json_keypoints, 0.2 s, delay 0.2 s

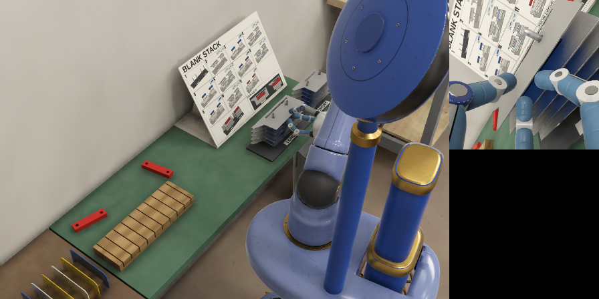R 275 -353 110, 98 -13 -14, -13 5 -99, 21, tips 0 -17 147, 18 10 147, -15 9 146. Base. Camera -226 1026 1379, 34 -63 -70, -88 -47 -1
{"arm": {"points": [157.3, -337.9, 126.6, 277.9, -354.2, 130.3, 272.3, -352.1, 89.3], "thumb": [0.0, -17.3, 146.5], "index": [18.2, 10.2, 146.8], "middle": [-15.4, 9.3, 146.4]}, "base": [0.0, 0.0, 0.000]}

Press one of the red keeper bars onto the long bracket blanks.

{"arm": {"points": [168.2, -329.1, 185.2, 293.0, -319.8, 188.7, 274.9, -324.0, 120.0], "thumb": [0.0, -32.6, 146.5], "index": [29.3, 17.1, 147.0], "middle": [-29.3, 17.1, 146.4]}, "base": [0.0, 0.1, 0.000]}
